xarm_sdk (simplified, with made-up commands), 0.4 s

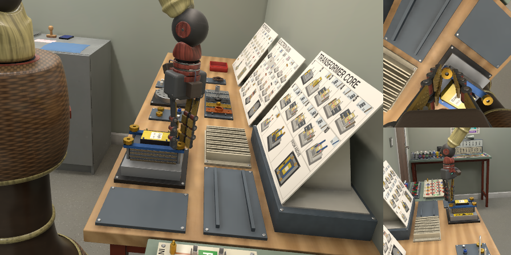R 431 -415 102, -1 0 -100, -97 -23 1, 25. Base. Camera 114 -1156 498, 39 83 -41, 92 -39 9
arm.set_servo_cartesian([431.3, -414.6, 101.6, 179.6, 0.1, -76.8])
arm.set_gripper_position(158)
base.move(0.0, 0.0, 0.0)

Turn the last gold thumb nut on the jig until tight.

arm.set_servo_cartesian([432.8, -414.4, 101.8, 179.5, 0.1, -93.5])
arm.set_gripper_position(99)
base.move(0.1, 0.1, 0.0)
